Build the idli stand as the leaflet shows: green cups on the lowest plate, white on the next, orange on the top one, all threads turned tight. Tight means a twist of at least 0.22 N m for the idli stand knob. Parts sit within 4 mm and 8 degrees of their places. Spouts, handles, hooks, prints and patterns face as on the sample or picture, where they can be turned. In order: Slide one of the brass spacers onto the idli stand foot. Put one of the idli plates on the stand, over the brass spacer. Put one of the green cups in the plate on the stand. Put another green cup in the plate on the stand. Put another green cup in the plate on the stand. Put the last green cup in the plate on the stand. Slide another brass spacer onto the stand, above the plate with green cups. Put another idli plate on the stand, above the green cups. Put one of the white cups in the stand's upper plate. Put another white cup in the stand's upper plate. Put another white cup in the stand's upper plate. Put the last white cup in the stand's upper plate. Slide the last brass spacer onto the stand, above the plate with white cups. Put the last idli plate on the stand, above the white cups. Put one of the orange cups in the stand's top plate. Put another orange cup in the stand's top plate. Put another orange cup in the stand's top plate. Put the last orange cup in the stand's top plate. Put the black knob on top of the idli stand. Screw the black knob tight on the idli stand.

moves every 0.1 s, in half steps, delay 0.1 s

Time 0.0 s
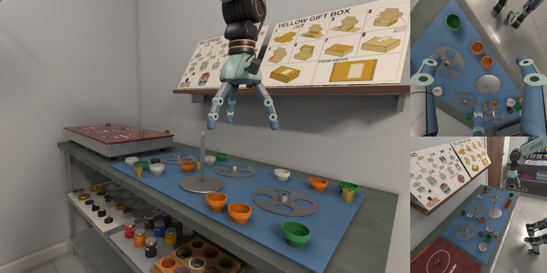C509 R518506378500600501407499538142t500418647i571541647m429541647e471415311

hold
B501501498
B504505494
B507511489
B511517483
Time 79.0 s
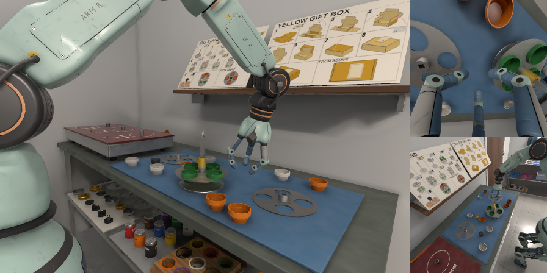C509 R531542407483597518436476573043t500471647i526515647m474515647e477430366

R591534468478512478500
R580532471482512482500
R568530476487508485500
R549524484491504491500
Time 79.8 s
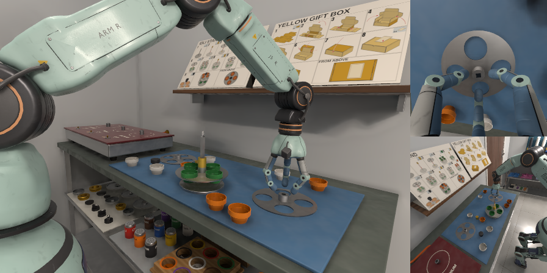C509 R556552397499600501441499581043t500471647i526515647m475515647e489443368

hold
R500508502500502498500t500501500i499499500m501499500
R500516502
R500524500
R500528500
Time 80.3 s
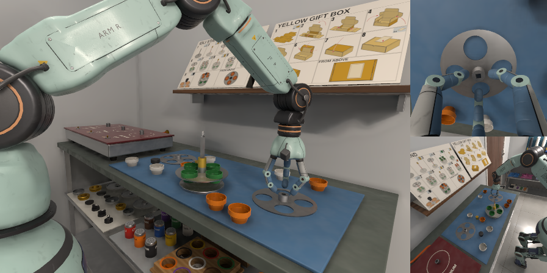C509 R556554397500600501442500582041t500472647i525514647m475514647e490444368

R500522500
R500516500
R500508500
hold
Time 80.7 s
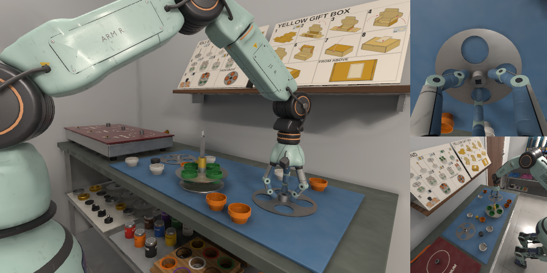C509 R556559397500600501442500582040t500472647i525514647m476514647e491446369

R500500500
hold
Rt500505500i495498500m504498500
hold
Rt500505500i495497500m504498500
Rt500505500i495497500m504497500
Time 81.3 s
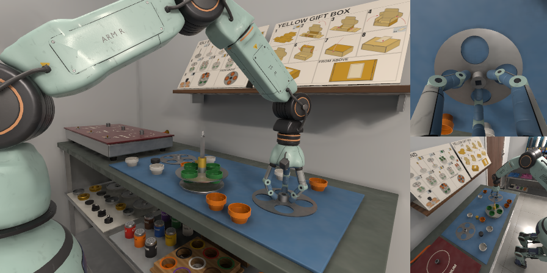C509 R556559397500600501442500582034t500476647i521513647m478513647e491446369

Rt500505500i496497500m504497500
Rt500505500i495497500m504497500
Rt500499500i499499500m505498500
Rt500504498i495497498m504498498
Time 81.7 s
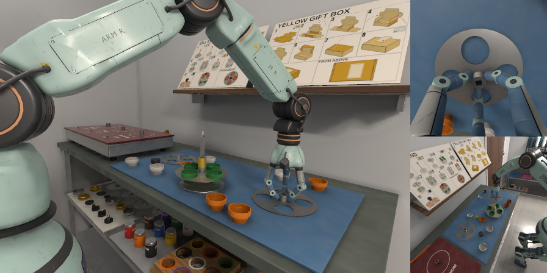C509 R556559397500600501442500582024t500480647i517510647m482510647e491446369

Rt500511495i487492493m512493493
Rt500517492i480489488m518490489
R500498500t500513494i484491491m515492492
R500488500
R496474502
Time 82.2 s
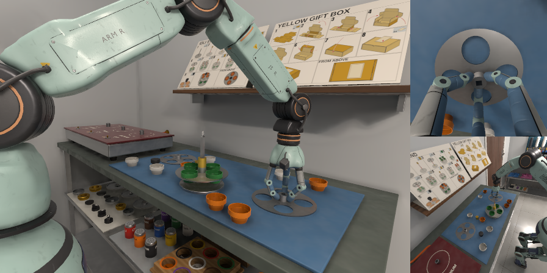C509 R556559397500600501442500582021t500482646i516510647m484509646e491446369

R486452505500502500500i485490491
R477432510498506500500
R465418515498510500500t500513494i483489490m516491491
R454412520500516500500t500515493i480488488m518490489
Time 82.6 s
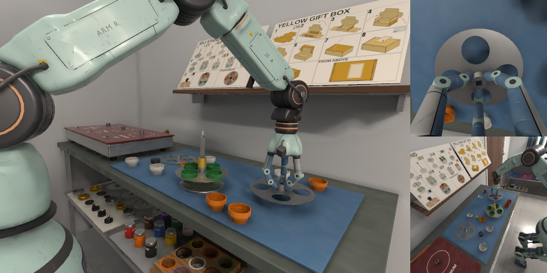C509 R553549399501600500444500583021t500482646i516510647m484509646e487440368

R448410523500518500500t500517492i479487487m520489488
R446416523500518502500
R442420525500518502500
R436422528500520502500i479486486
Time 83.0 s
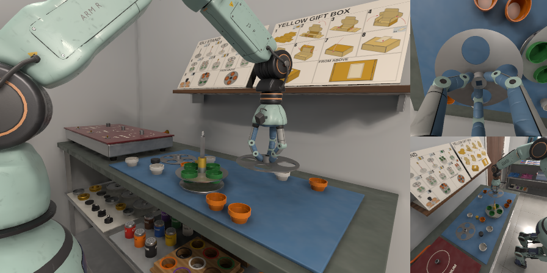C509 R542531403501600500455500589021t500482646i516510646m484509646e474428366

R432428528500520502500
R427432533500518500500
R423444535500518500500
R415452538500520502500
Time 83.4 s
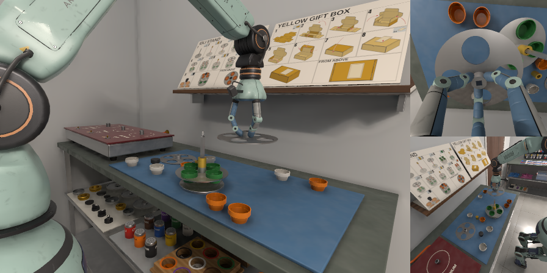C509 R528515410501600500468500595021t500482646i516510646m484509646e462419364

R411466538500518502500
R409482538500518502500
R417502536500514502500
R429516532500508502500
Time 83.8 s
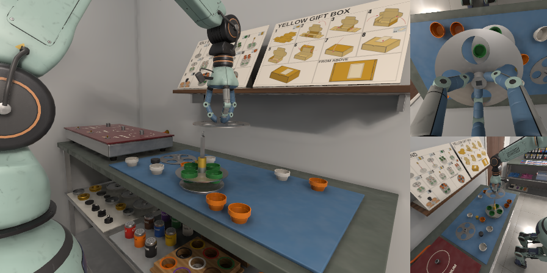C509 R508507418501600500482500598021t500482646i516510646m484509646e451414361

R454520520500504502500
R475516510
R488508505
hold
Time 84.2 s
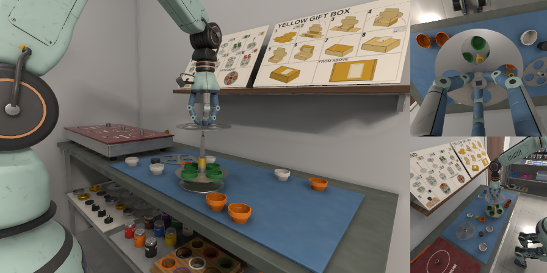C509 R497511423500600500487500599021t500482646i516510646m484509646e448413362

hold
hold
R502502500
R502506500
R502510500500498500500m520490488
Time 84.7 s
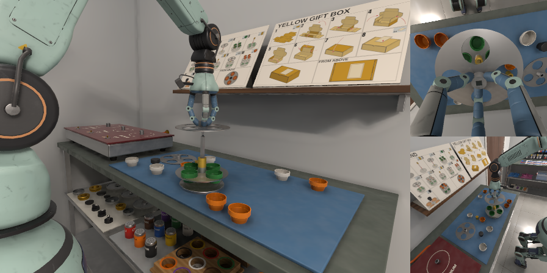C509 R497511424500600500487500599021t500482646i516510646m484509646e448413362

R500512500
R500512500
R500510500
R500510500
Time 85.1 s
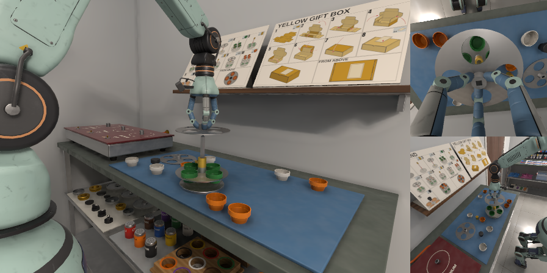C509 R497514424500600500486500599021t500482646i516510646m484509646e449414363

R500510500
R500510500
R500510500
R500512500
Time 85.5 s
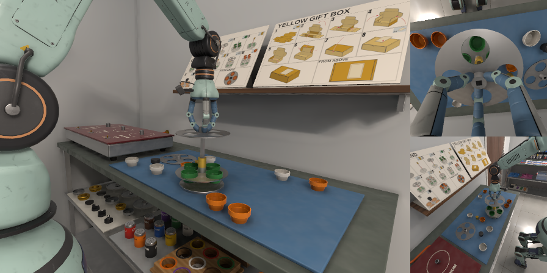C509 R497516424500600500486500599021t500482646i516510646m484509646e449414364

R500512500
R500510500
R500510498
hold
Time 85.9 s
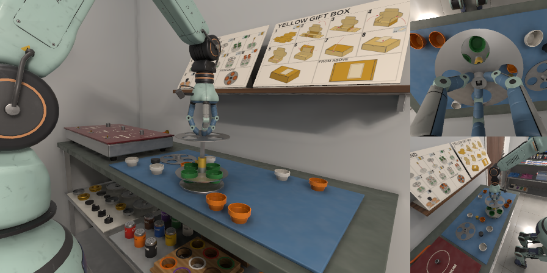C509 R497519424500600500486500599021t500482646i516509646m484509646e450415365

R500502500
hold
hold
R500508500
R500520500
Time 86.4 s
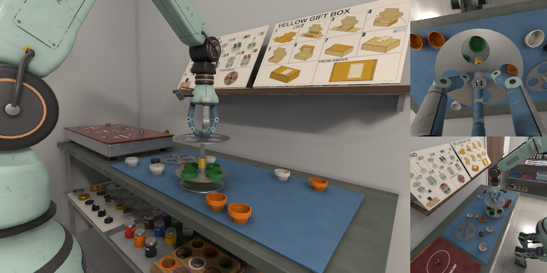C509 R497520424500600500486500599021t500482646i516509646m484509646e450415365

R500536500498500502500
R498550500
R500554500
R500548500i479485486m520491489
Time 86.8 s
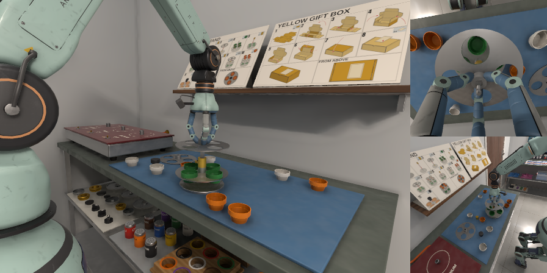C509 R497527424499600499486501599021t500482646i516509646m484509646e453417368

R498534500
R498520500
hold
R500502500
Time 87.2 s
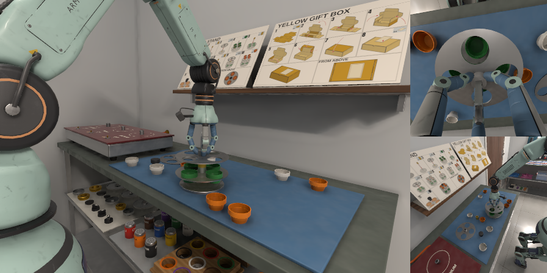C509 R497535424499600499486500599021t500482646i516509646m484509646e455419371

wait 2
Rt500513494i483489490m515493492
Rt500504498i494496497m505497498
R500496500t500499500i501500500m499500500
R500494500t500497500i503501500m497502500
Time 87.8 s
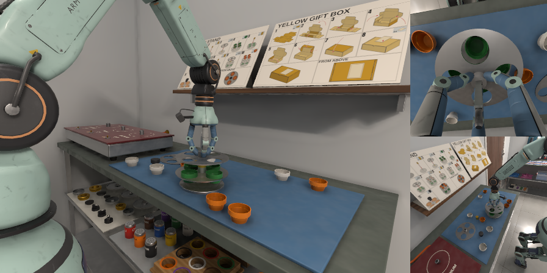C509 R497536424499600499486500599021t500482646i517509647m484509646e455420371

R500490500t500495500i504502500m496503500
R498480500t500483500i514509500m485509500
R496458502t500482500i515509500m485509500
R491440507t500487500
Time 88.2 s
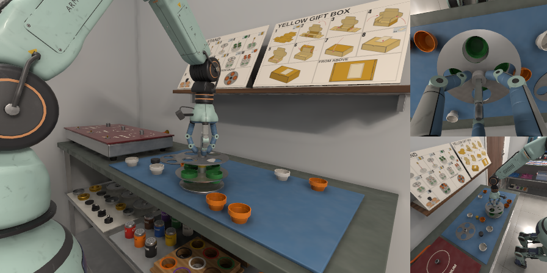C509 R497533424499600499486500599036t500474647i523513647m478513646e454419370

R471438517i505503500
R452448528t500499500
R435478538
R426512545
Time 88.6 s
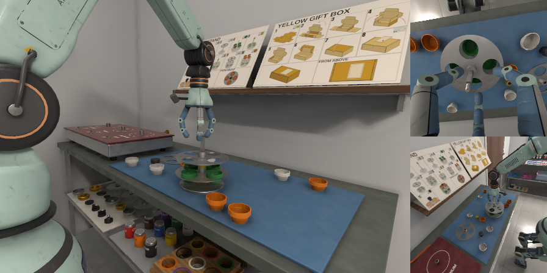C509 R491521427499600499486500599062t500461647i533519647m467519646e449415366

R424536547500500500500
R426550545
R431556540
R435562538502500500500
